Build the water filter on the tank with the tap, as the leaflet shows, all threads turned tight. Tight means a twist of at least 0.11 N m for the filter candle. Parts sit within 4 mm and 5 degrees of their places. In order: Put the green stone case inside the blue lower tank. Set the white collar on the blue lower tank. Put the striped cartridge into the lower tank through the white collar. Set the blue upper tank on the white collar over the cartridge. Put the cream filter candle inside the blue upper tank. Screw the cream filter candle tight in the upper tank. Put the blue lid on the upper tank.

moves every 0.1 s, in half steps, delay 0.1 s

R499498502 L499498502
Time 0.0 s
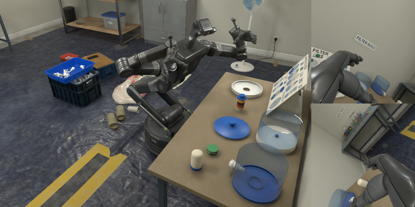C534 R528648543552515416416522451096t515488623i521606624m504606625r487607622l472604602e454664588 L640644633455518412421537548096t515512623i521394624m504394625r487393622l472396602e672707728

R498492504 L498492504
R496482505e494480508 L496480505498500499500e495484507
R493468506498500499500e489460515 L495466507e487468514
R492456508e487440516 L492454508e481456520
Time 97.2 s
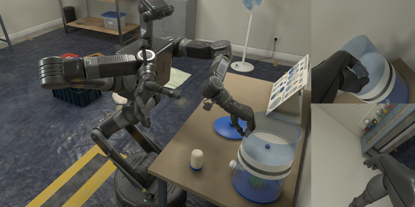C534 R506602395566515427426523437096t515488623i521606624m504606625r487607622l472604602e419593436 L586665434525596485418529550000t516460623i521446625m506451623r488451622l473450609e580621530

L500520504e503530499
L501514503e501524498
L499510502e499516497
L499506502e498506499
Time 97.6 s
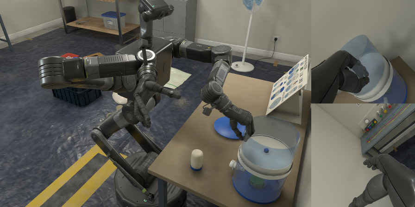C534 R506602395566515427426523437096t515488623i521606624m504606625r487607622l472604602e419593436 L586670434525596485418529550000t516460623i521446625m506451623r488451622l473450609e580627530

hold
hold
L498500504500500500500
hold
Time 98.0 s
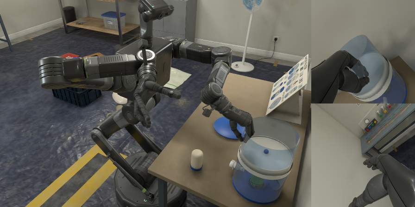C534 R506602395566515427426523437096t515488623i521606624m504606625r487607622l472604602e419593436 L586670434525596485418529550000t516460623i521446625m506451623r488451622l473450609e580627530

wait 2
Rr500499500
Ri501500500m501500500r500480501l501492504
Ri502500500m502500500r501448487l503463506
Ri502500500r502438457l507439486
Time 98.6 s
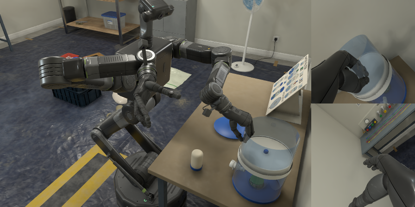C534 R506602395566515427426523437096t515488623i521606624m504606625r487601622l472602603e419593436 L586670435525596485418529550000t516460623i521446625m506451623r488451622l473450609e580627530

Rr502460447l506448460
Rl504475456
Rr501499488
Rr500500498
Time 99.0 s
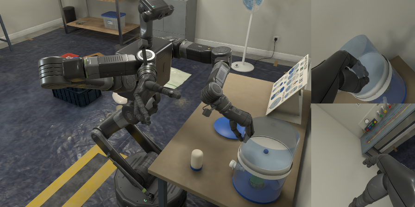C534 R506602395566515427426523437096t515488623i523606624m506606625r490540569l479538567e419593436 L586670435525596485418529550000t516460623i521446625m506451623r488451622l473450609e580627530

Rr500500498l501500498 L501500503500500500500t500472487i499519492m499506497l502502499
Rr500501497l501500498 Lt499490497i500507498m499502499l501501500
Rr500500498 Lt500501500i501500500m500499500r500499500l500499500
Rl500500498 Lt500501500i501499500r500498500l500499500
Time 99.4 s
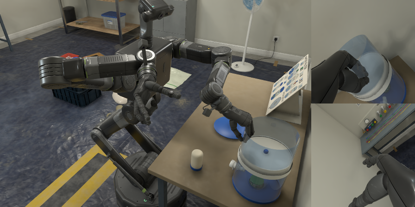C534 R506602395566515427426523437096t515488623i523606624m506606625r490540567l479538562e419593436 L586670434524596485418528550000t516461624i520445626m505451623r488451622l473450609e580627530

Rr500500499 Lt500501499i500498499m501498499r500497500l500498500
Lt500501499i500498499m501497500r500497500l500498500
Rl500501499 Lt500505500i500494500m501493501r500493500l500494500
Lt499510501i500490500m500489502r500489500l499486500
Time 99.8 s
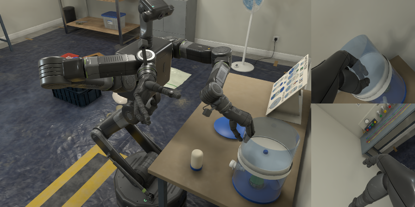C534 R506602395566515427426523437096t515488623i523606624m506606625r490540566l479538560e419593436 L586670435525596486418528550003t516463623i521443625m506447623r488448622l473447609e580627530

Lt499508501i500492500m500490502r500492499l500489500
Li500496500m498493501r500491500l500492500
Lr500495500l500496500
Li500501500
